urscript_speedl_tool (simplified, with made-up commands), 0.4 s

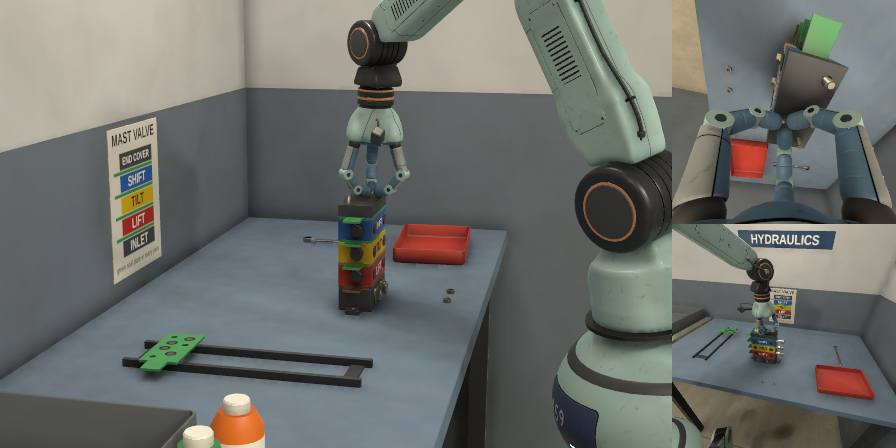R 61 323 1665, -2 100 4, -87 -4 48, 7, tips 0 -11 132, 10 7 133, -10 6 133. Base. Camera 505, 0 22 98, 100 0 0

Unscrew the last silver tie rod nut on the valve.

speedl(in_tool([0.002, -0.001, -0.001, 0.00, 0.01, -2.10]), a=5)
rq_move(255)
set_thumb([0.000, 0.003, -0.001])
set_index([0.000, 0.000, 0.000])
set_middle([0.001, 0.000, -0.002])
set_base([0.000, 0.000, 0.000])
